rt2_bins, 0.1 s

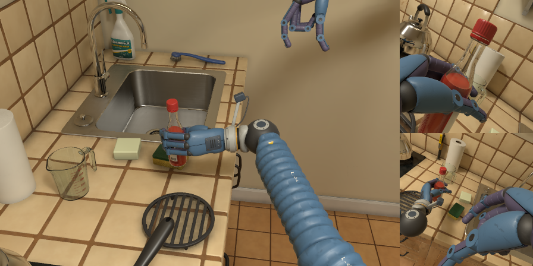R 637 -368 388, 3 37 -93, 100 -9 0, 46, tips 15 -1 143, 15 84 142, 7 35 80, -9 31 70. L 954 -270 171, 82 -50 -26, -55 -82 -15, 14, tips 15 -28 146, 23 -62 140, 5 -51 140, -10 -58 137. Camera 754 533 747, 13 -81 -58, -99 -15 0

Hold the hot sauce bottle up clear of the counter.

0 127 127 130 137 128 126 154 128 128 128 128 128 128 128 128 128 128 128 128 111 122 132 127 128 125 255 128 128 128 128 128 128 128 128 128 128 128 128
